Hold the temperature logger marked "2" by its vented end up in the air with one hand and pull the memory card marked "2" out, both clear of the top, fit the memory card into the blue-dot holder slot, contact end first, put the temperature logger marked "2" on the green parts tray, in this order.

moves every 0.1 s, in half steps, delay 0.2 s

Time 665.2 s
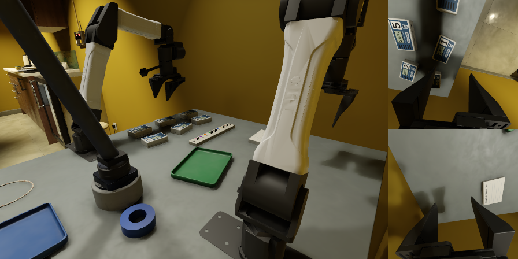C521 R575543374499600500423499563075 L461545466501600499422501563075

hold
L523502500506502493500
L560506502515506483500
L599522503523512477500
L637544499528518475500
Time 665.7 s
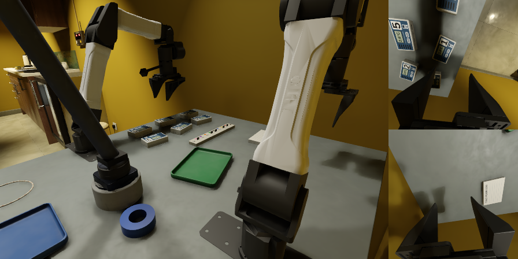C521 R575543374499600500423499563075 L461545466501600499423501563075

L661554495533524472500
L674556493535526470500
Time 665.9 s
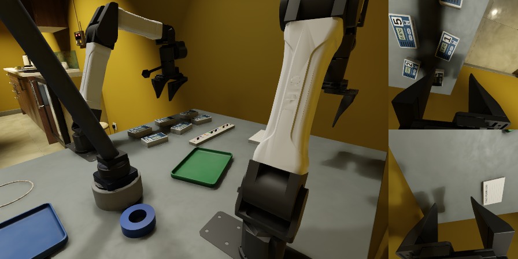C521 R575543374499600500423499563075 L468547466506600504425502567075

L674558493535526470500
L671562490533526472500
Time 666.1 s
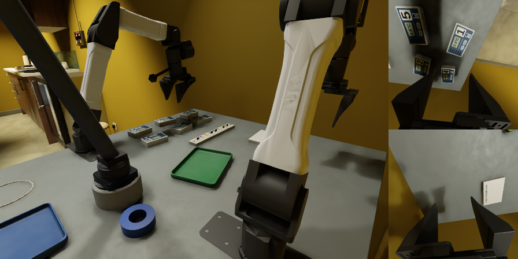C521 R575543374499600500423499563075 L479549464513599510431502572075

L653554489528524475500
L624538493524522480500
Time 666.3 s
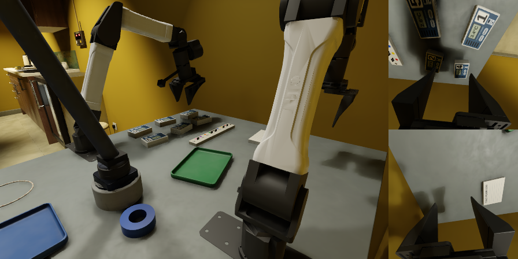C521 R575543374499600500423499563075 L490552462520597515436502577075

L590524498519516485500
L555514503513510491500
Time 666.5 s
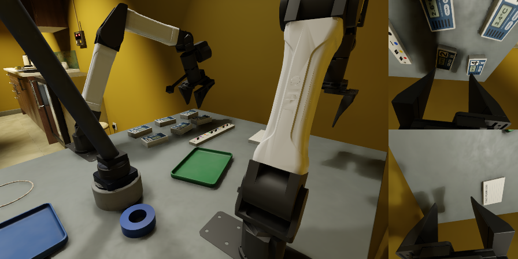C521 R575543374499600500423499563075 L499555461527595518441501581075

L531508509
hold
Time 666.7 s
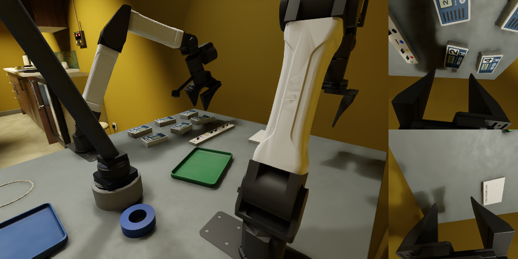C521 R575543374499600500423499563075 L504556460530593520443500582075

hold
hold
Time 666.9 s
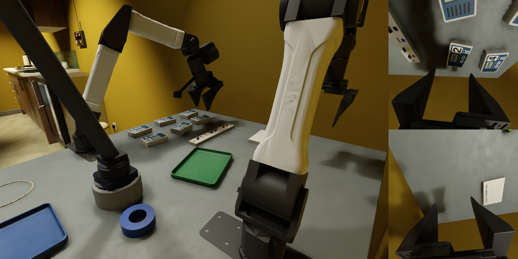C521 R575543374499600500423499563075 L505556460531593521444500583075

hold
L510520515498502501500
L514534523491502504500
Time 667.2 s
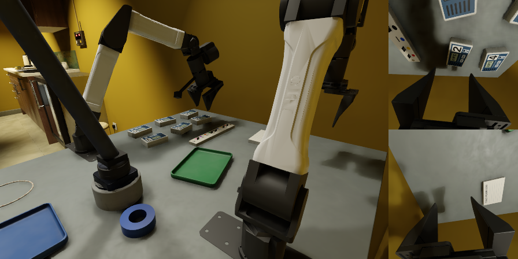C521 R575543374499600500423499563075 L505555460531593521444500583075

L526550534489502503500
L534564541487502501500
L525580536
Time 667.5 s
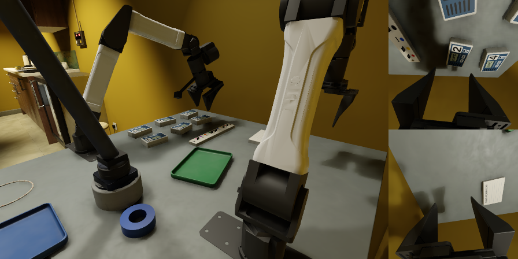C521 R575543374499600500423499563075 L506557461531593521444500583075

L515590527491502502500
L509580513493502502500
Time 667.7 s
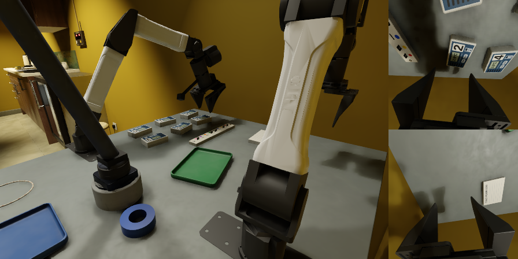C521 R575543374499600500423499563075 L508560464531593518444502583075

L507566506
L502548501496502501500
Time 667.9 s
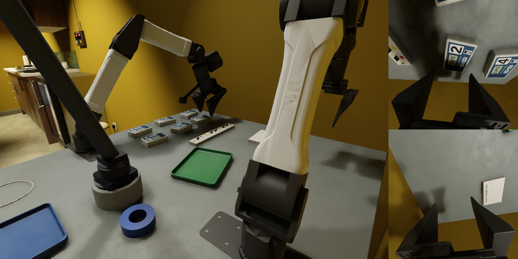C521 R575543374499600500423499563075 L508566465529594516444503583075

hold
hold
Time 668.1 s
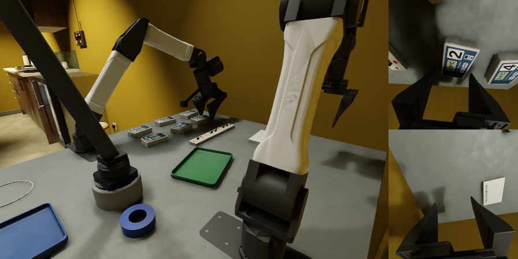C521 R575543374499600500423499563075 L509569466529594516444503583075

hold
L494528498
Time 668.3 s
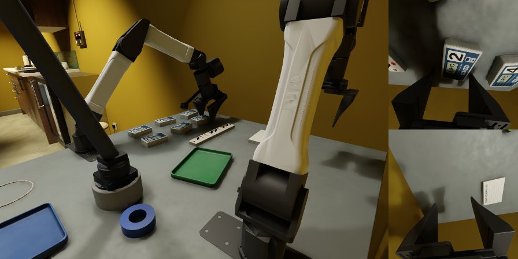C521 R575543374499600500423499563075 L509570466530594516444504583075

L494528498497502503460
L494528498497502503460
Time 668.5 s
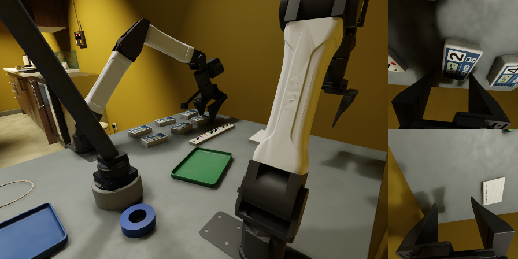C521 R575543374499600500423499563075 L509570466530594516444504583075

L494528498497502503460
L492528498495500503490
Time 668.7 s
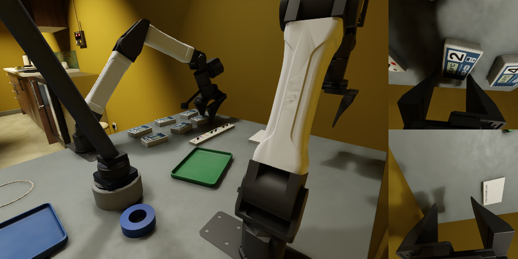C521 R575543374499600500423499563075 L509570466530594516444504583050

L492528498495500503490
L492528498495500503490
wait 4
R492494508502502492460 L484480489495500505500
R481488517503504482460 L475432478492496506500
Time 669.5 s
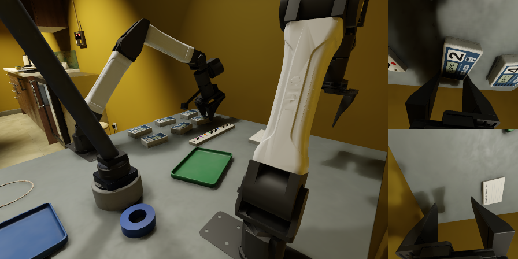C521 R575543374499600500423499563075 L509570466530594516444504583050

R461480529506504472460 L466386466482488503500
R441472542508502465477 L461350454470476502500
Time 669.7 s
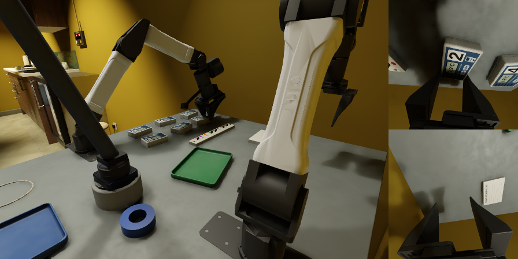C521 R575543374499600500423499563049 L509570466530594516444504583050

R426462550513500462500 L473356455455460496500
R425458554517500461500 L483386458443444495500
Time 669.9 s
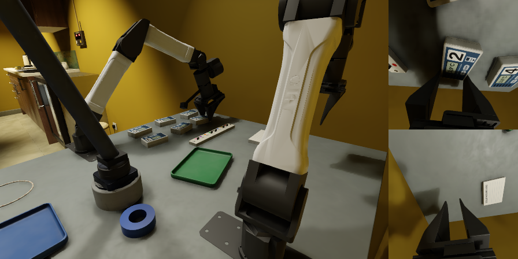C521 R572544375502600499422502563015 L507568464526596513443504582050

R427460554519502462500 L483426458434434498500
R429464553521504462500 L478462452426428506500
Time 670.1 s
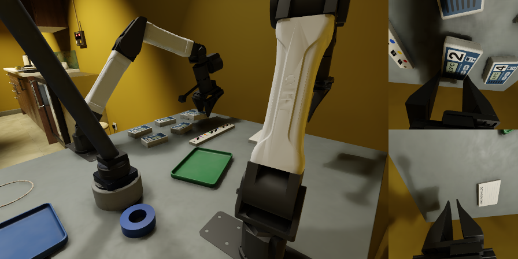C521 R566541379509600501421506561015 L507558462527596508438510578050

R429466555522504465500 L480484447420428511500
R426466556524504465500 L486496446419428515500
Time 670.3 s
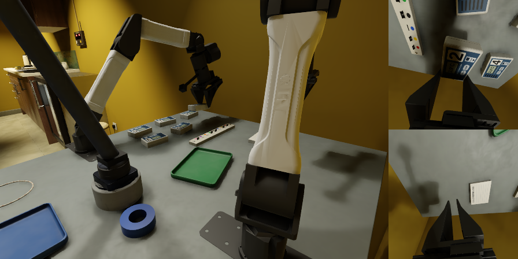C521 R561539383516599505421510560015 L506551461529596502430520568050

R426456562530506467500 L487500444418426519500
R427448567536506467500 L484498446417424521500
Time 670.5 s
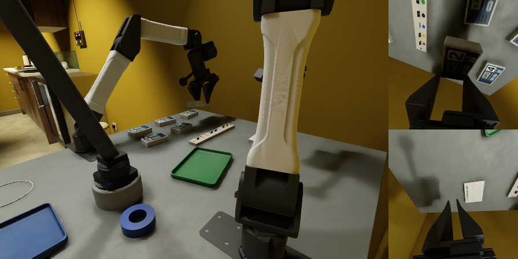C521 R555537386522597509420513559015 L504550459528596492420528554050

R427444569540506470500 L487490451421424522500
R425442568541506472500 L492482456424424520500
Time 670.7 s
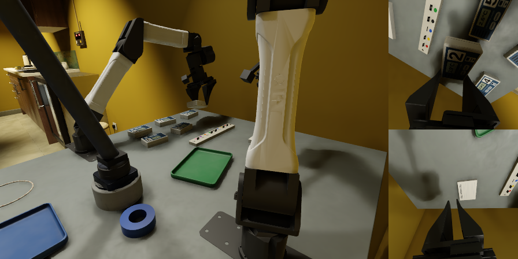C521 R549536390528595513420515559015 L503552456526595481413531537050

R425442568544506475500 L495470459426426519500
R424442570546506477500 L495460459426426519500
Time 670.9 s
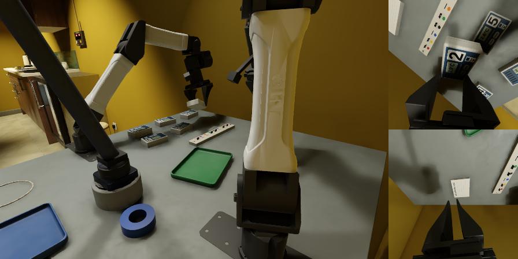C521 R544534394533592519421517559015 L502551454526592471407532519050

R424454572543506479500 L494460461426426521500
R421464575543504481500 L494458463426426521500
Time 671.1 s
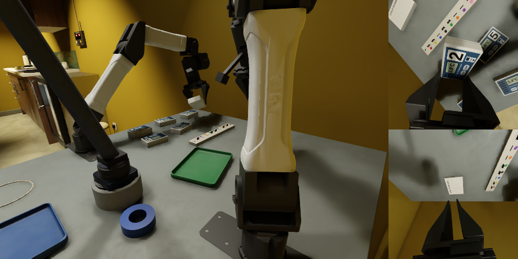C521 R538532397537590524421517559015 L501549452528589463405530501050

R418464577542504483500 L495458465427428523500
R418464579544504485500 L497454468427428523500
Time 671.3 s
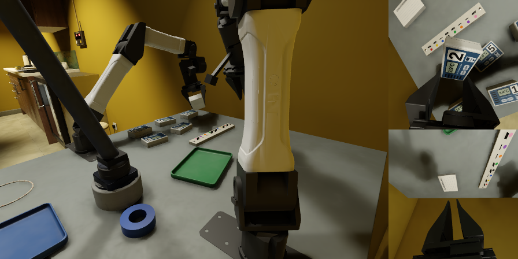C521 R532530401541586530421516559015 L500549450529584455404524483050

R418462579545504488500 L502450471430430522500
R417464581546504492500 L505450476431432522500
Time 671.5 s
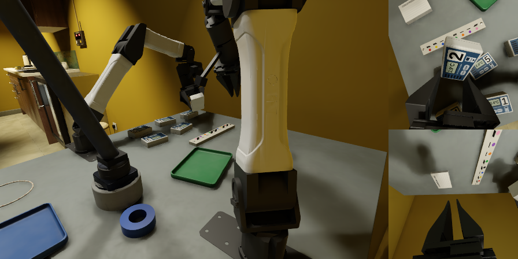C521 R526528405543582537421514560015 L499549448530579447407513467050

R416464578547504495500 L504452478431432522500
R414464578547502496500 L503456480430434526500
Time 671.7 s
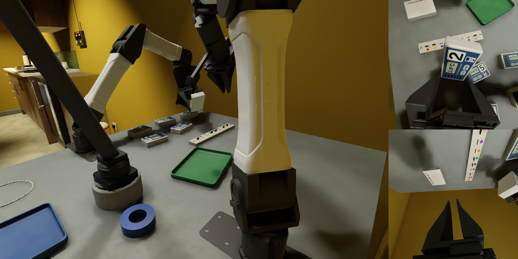C521 R520526409545578544421511560015 L498548446533573441412502453050

R411460579548502501500 L503456480428434528500
R409460579547502503500 L503458482428434528500
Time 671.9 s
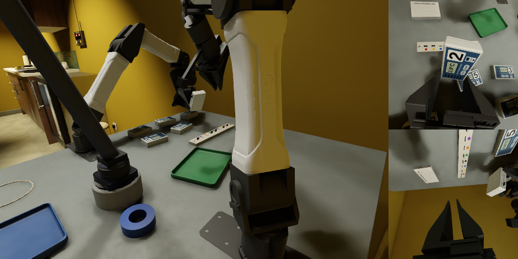C521 R515525412545574551420508560015 L498547444536567435419489443050

R411464579546502505500 L502458484428436528500
R414472578542500506500 L502456486425436529500
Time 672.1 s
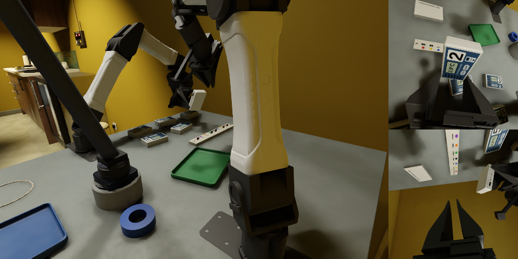C521 R509523416545569557420503560015 L497547442540560431428473436050

R424486580534500505500 L502458486428440528500
R436500582 L499460487430444526500
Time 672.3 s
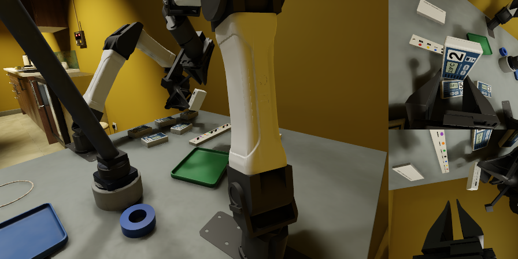C521 R503521420544564563419497559015 L496546440544553428439458433050

R454512574514502502500 L499464489440452521500
R471518560506502500500 L500468494454464516500
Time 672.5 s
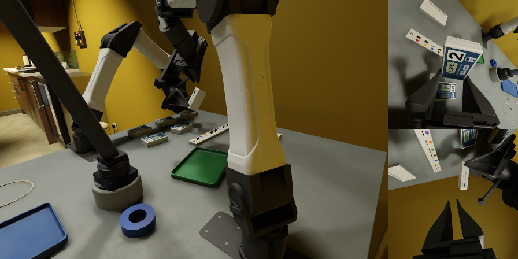C521 R498520424542561567419493558015 L495545438548546426451443433050

R484516541 L500472500
R491510526 L503476503
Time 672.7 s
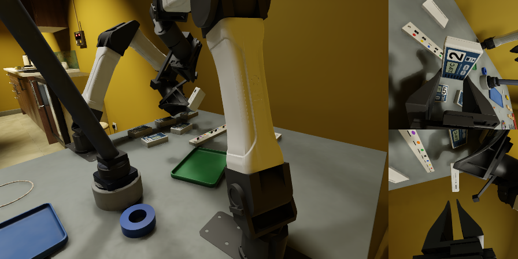C521 R495521429542559569419491557015 L494544437552540425462432438050

R495502517 L503478505493488496500
hold
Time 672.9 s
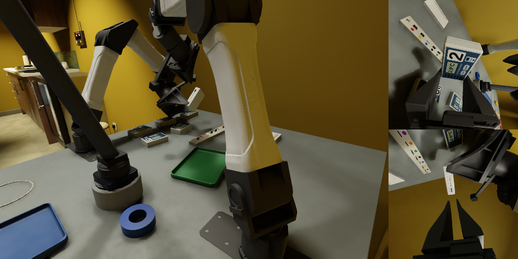C521 R494522431542559569419491557015 L494544436554536424468426441050

hold
L502478507
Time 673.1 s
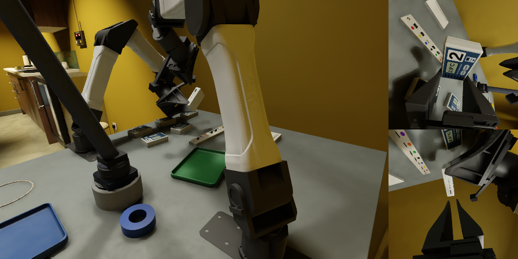C521 R494523431542559569419491557015 L494544436555536424470424442050

hold
hold
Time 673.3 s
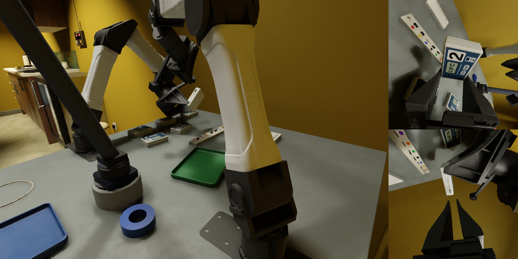C521 R494522431542559569419491557015 L494544436555536425470424442050

R514490523521504500500
R530484533535506501500
R542496535540508499500
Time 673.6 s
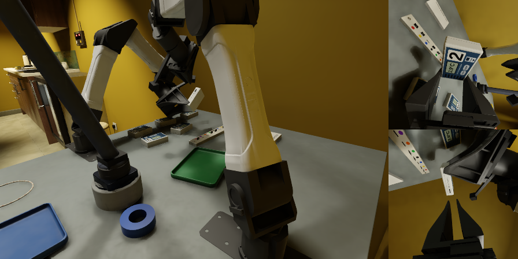C521 R494522431542559569419491557015 L494544436555536425470424442050

R549510526534508497500
R545506533528508497500
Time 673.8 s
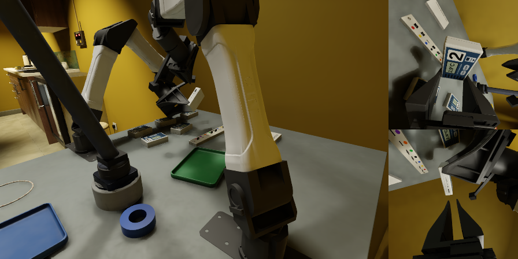C521 R495524433542557571419489558015 L494544436555536425470424442050

R532502540519508497500
R517498534513506497500
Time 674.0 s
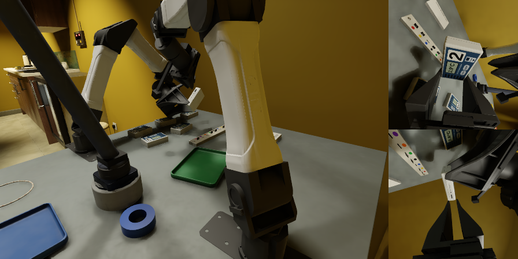C521 R498528433544554572419488558015 L494544436555536425470424442050

hold
hold
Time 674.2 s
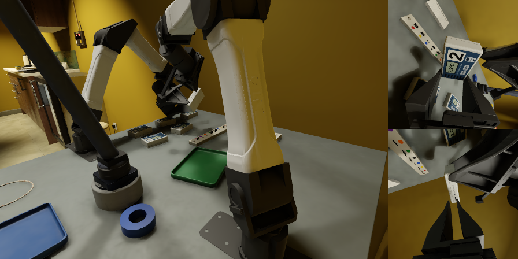C521 R500529435545551573420486559015 L494544436555536425470424442050

R508504515
hold
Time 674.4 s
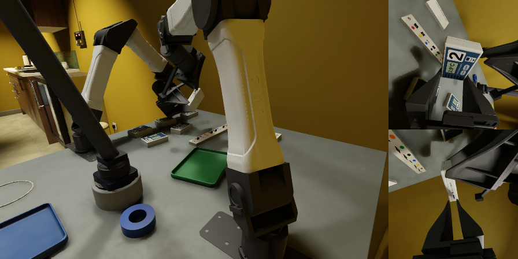C521 R500528436545550574420485559015 L494544436555536425470424442050

hold
R506510514501502498500
R506518516498502499500
R505520520
R504522522496502499500
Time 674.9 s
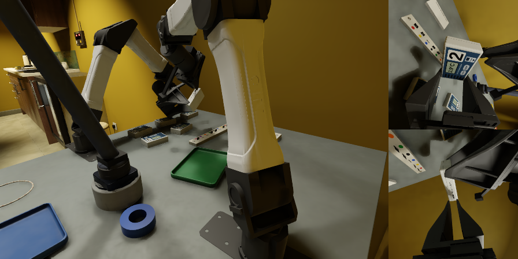C521 R500528436545549574420485559015 L494544436555536425470424442050

R504520522
R502514521
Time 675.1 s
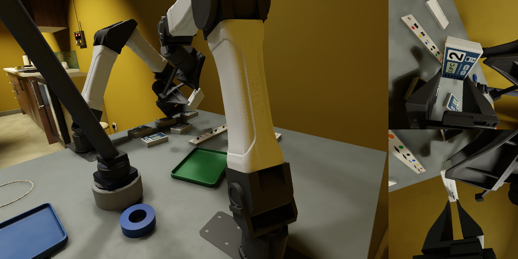C521 R500529436546550574421486559015 L494544436555536425470424442050

R504512516498502499500
R506516514
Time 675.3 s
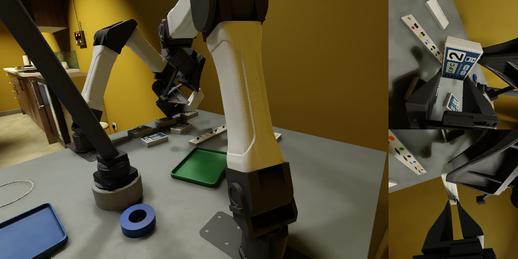C521 R500530437546550573421486559015 L494544436556536425470424442050

R507518512
hold
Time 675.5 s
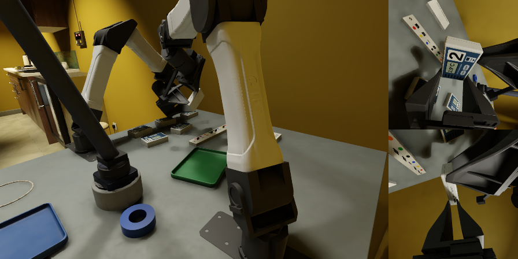C521 R500531438546550573421486559015 L494544436556536425470424442050

hold
R507516510496502499485
hold
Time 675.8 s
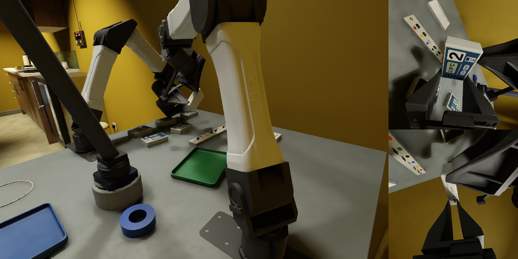C521 R500531438546550573421486559015 L494544437556536425471424442050

hold
hold
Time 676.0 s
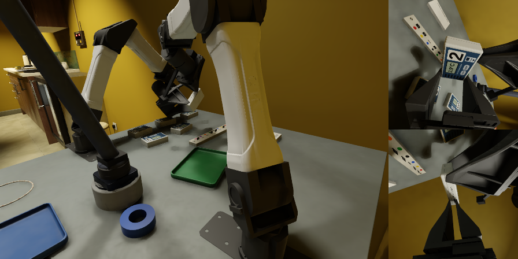C521 R500531438545550574421485559000 L494544437556536425471424442050

R506496502501502498500 L499486502500498494500
R494458492508500500500 L497502503499498502500
R485432487514500502500 L496514505498498506500
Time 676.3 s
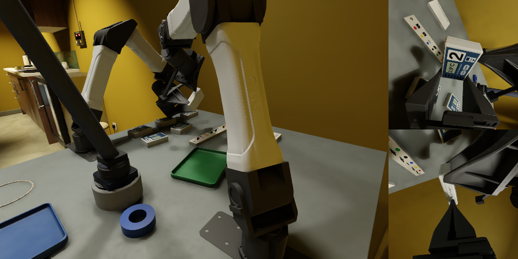C521 R499530438545550574420485559000 L494544437556536425471424442050

R479420486517498505500 L494522507497498510500
R481410486519498505500 L493528510497496512500
R479402488521498506500 L493534510498496514500
R476400489523498506500 L492538512498496516500
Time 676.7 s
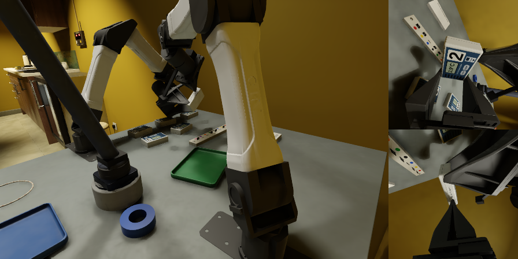C521 R499530438545550574420485559000 L494544437556536425471424442050

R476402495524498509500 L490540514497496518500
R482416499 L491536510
